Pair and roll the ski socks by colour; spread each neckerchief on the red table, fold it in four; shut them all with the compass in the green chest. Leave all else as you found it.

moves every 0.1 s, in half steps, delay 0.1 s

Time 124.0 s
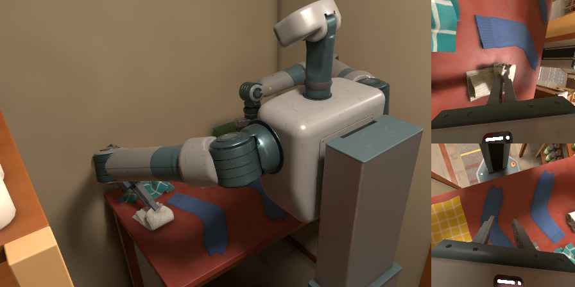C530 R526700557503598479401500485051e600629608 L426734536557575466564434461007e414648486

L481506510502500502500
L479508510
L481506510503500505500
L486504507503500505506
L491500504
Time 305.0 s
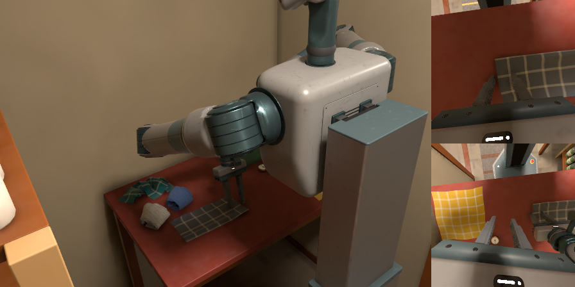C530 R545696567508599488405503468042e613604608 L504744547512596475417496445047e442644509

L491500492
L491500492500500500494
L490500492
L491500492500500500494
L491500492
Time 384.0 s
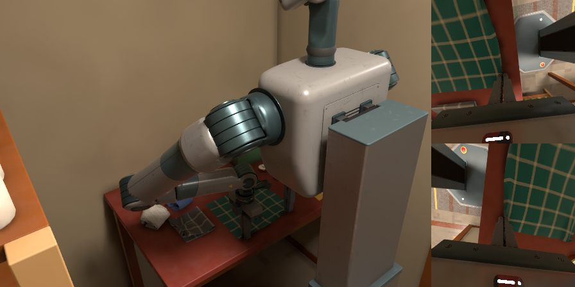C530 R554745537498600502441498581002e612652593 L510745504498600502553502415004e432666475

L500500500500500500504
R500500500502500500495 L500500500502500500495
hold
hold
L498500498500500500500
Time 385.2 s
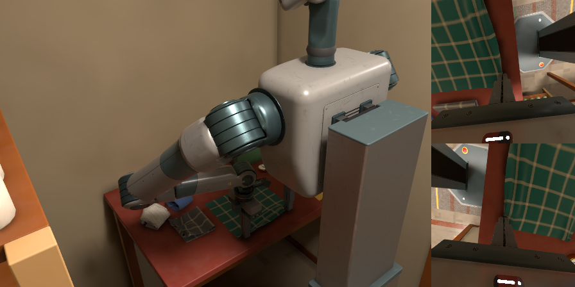C530 R553743538499600500441499581002e612651594 L510742504500600501553501415002e431665476

R492448510491500494500 L491448512490500492500
R490450516491500494500 L490450516490500492500
R487452522491500494500 L485452523490500492500
R484454527493500494500 L483454529490500492500
R479458532493502494500 L478458536488500491500
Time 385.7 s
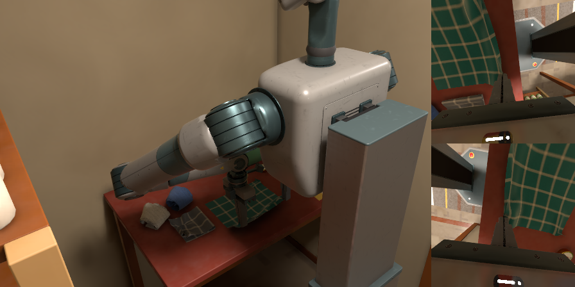C530 R552733540503600495441506581002e610643598 L508733507505600494553492415002e427658478

R476462536493500494500 L477464540488500491500
R473468539491500494500 L474468544488500489500
R473472541491500494500 L474472545488500489500e484462517
R472476545489500494500 L471476549486500489500e486462519
R469478547489500494500 L469480551486500489500
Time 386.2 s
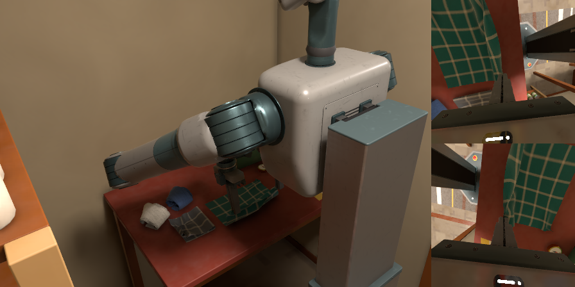C530 R547726548507599489442513580002e608635602 L503726516512598485552481417002e423651482

R469484551489500494500 L468484554486500489500
R467488550489500494500e476474509 L467488556486500489500
R467498550491500494500 L465496556486500489500
R467506550491500494500 L465506556486500489500
R466520552491500494500 L465518556488500489500
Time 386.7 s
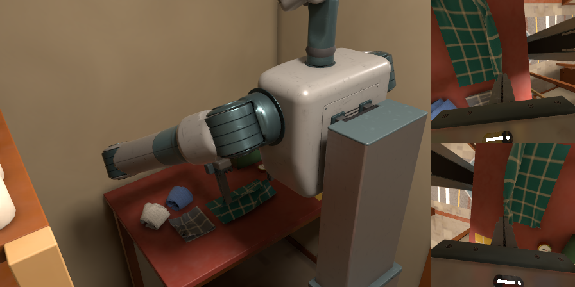C530 R539723559512597481443523579002e605629604 L495723528521594474549467420002e422645486

R466528552491500494500 L465528556488500489500
R469536551491500494500 L468536554488500489500
R471538547493500494500 L471538551488500489500
R475540542493500494500 L472542545490500492500
R476540536493500494500 L475544540491500492500
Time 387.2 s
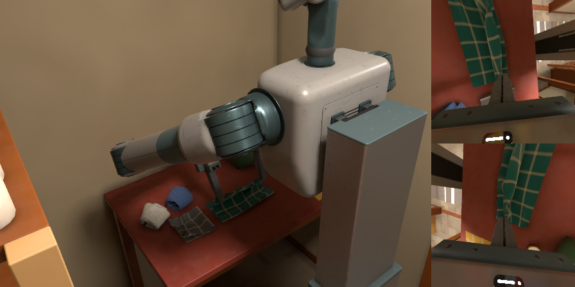C530 R533730570517595474444531577002e599631603 L489729540528589465546455423002e427647492

R479542532 L478546534493500494500
R480542528495500497500 L479546530493500494500
R484540525 L482542527495500497500
R488534520497500497500 L485534521495500497500
R491522512 L491522514
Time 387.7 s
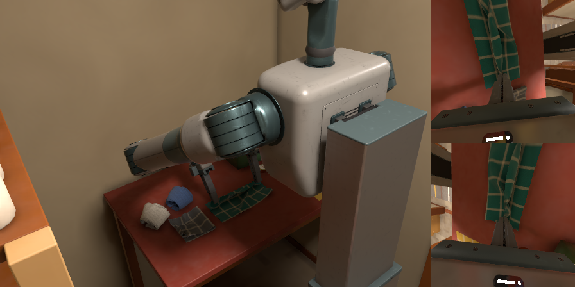C530 R528739577520593470445536575002e592636601 L484739547533585460544448426002e435651498

hold
hold
hold
hold
hold
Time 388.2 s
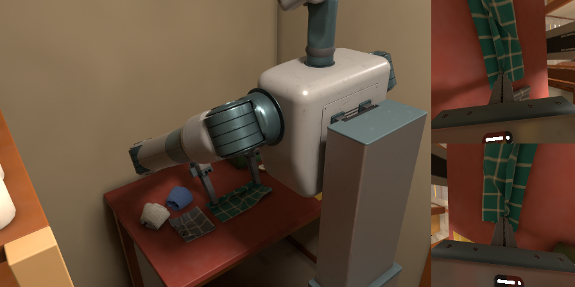C530 R528741578520593470445536575002e589638600 L483741548533585459543448427002e438652500

R502498500
R503498503 L500498500
R507496508502500500500 L500498502
R507496508503500503500 L498496502
R507496508 L498496502
R507498506
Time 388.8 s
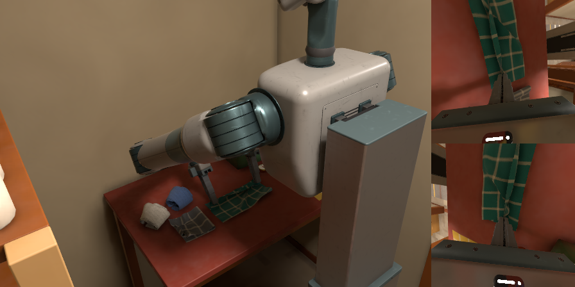C530 R528741579519594470445535575002e590638600 L483741549533585459543448427002e438652500

hold
hold
R502498500
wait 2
R502498500502500500510 L498498498500500500510
R502500502504500501514 L498500500502500500514
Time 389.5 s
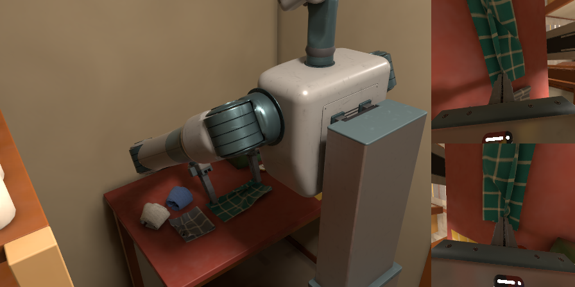C530 R529741580519594471444535576002e591637600 L483741549533585459543448427002e438652500

R499500504 L496500501503500503500
R497500503504500501500 L497500503505500503500
R492500507505500503500 L494500507507500506500
R492500510507500504500 L491500512511500506500
R488500516509500506500 L486500517514500509500
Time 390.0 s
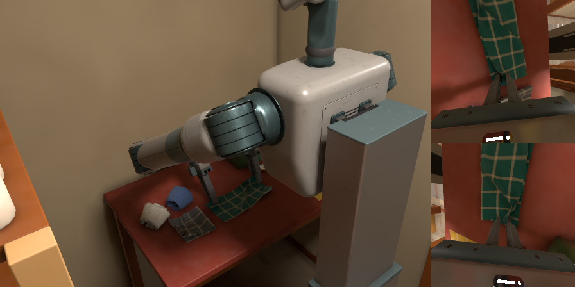C530 R528741581518594472444533576016e592637601 L482741550532586461544450426016e438651500

R486500519510500508503 L486500519520500512503
R486500517512500509500 L486500519521498515500
R489498514514500509500 L488498518521498515500
R494482507514500509500 L491480512522498513500
R500460500514500509507e518470512 L494458507520500512507
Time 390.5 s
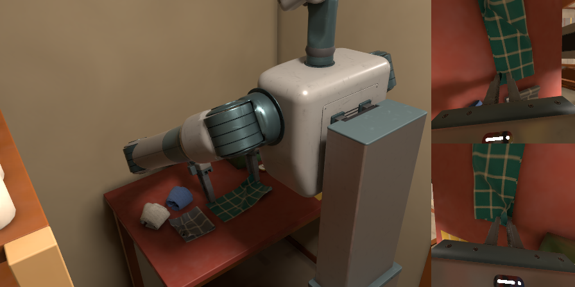C530 R526742585513597480443524578019e592636601 L479742554524593473548464420019e434649498

R503428495512500509500e527452518 L497428503520500512500
R506406491511500506504 L498408502518500512504
R506400491509500506500 L500402500516500510500
R506410491507500506500 L500410500512500509500
R504440493505500503500 L500438498
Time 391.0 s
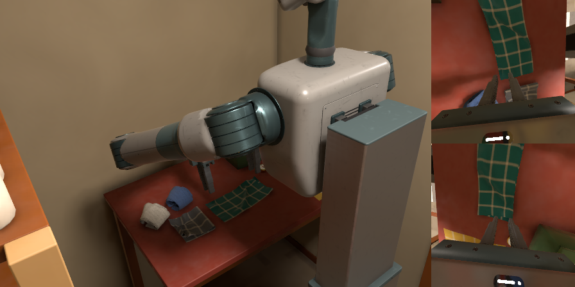C530 R526730585507599488442514580030e598627604 L478730556516597485551479417030e426641494

hold
L500490498500500500500
R500496498
hold
hold
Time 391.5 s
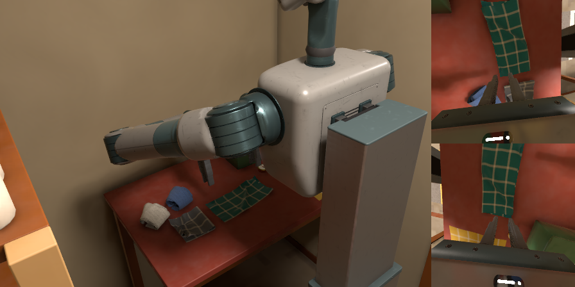C530 R526721584506599491441510580030e601623605 L478721556513599489552484416030e423637494

L501498496
hold
L501498496
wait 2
R501500496500492502500 L490490490
R503502495499482504503 L481484484500500502500
R504506493499472504500 L470478477
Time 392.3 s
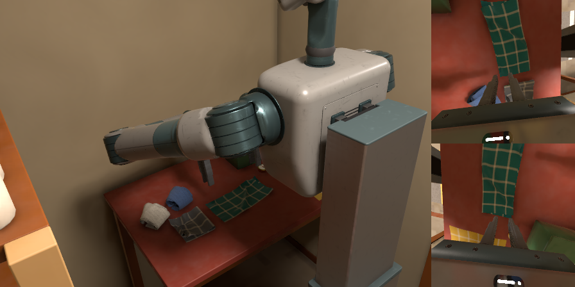C530 R526721584506599491441510580030e601623605 L478721556513598489552484416030e423637493

R504506491501466504504 L465474474499500504503
R506508491501464504500 L461472471499500504500
R506508491501460506500 L458470468499500506500
R506508491501458506500 L456470466
R506508491501456506503 L452466465499500506500
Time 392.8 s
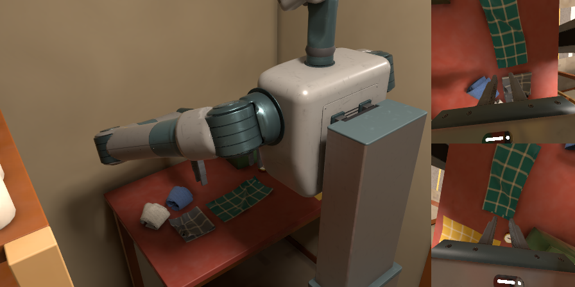C530 R527722583504600492426508567034e602624605 L472716551511599489552484416033e418633488

R506510491501454506500 L450464465
R506510489501452506500e498494502 L449464462499500506500
R506510489501450506500 L449464460499500506503
R506508489501450506503 L447464460499502506500
R508510490501448504500 L447462460499502506500
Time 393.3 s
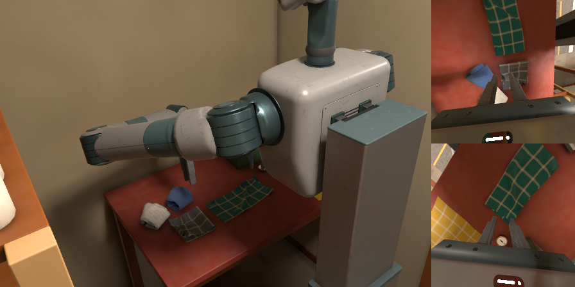C530 R528725581502600493408505539037e602623606 L462710544508599488553486416033e411628480

R508510490501448506500 L447462462497500505500
R508512490503450507500 L449462462497500505500
R508512490503450507504 L447464462497500505500
R506510489503452505500 L449464462499500506500
R506510489503452505500 L451466463499500506503
